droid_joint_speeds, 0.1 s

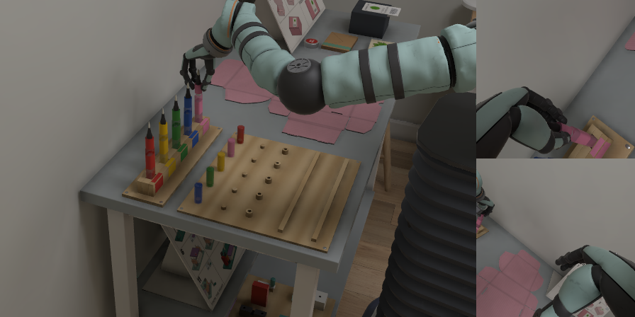R joints 116 76 -70 124 -123 106 -139, 419 -158 423, 0 0 -100, 100 0 0, 81, tips 13 -10 103, 18 89 104, 3 90 105. L joints 66 39 -53 74 65 -78 70, 648 163 125, 0 0 -100, -100 0 0, 10, tips 12 -26 104, 20 -47 105, 5 -50 105. Torso joints 274. Base. Camera -19 1213 765, 39 -73 -56, -87 -50 5

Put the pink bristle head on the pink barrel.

[0.00, 0.00, 0.00, 0.01, 0.00, 0.00, 0.00, 0.00, 0.000, 0.000, 0.000, 0.000, 0.000, 0.000, 0.000, 0.000, 0.000, 0.00, 0.00, 0.00, 0.01, 0.00, 0.00, 0.01, 0.82, 0.000, 0.020, 0.001, 0.000, -0.021, 0.002, 0.000, -0.017, 0.000, 0.000, 0.000, 0.000, 0.00]
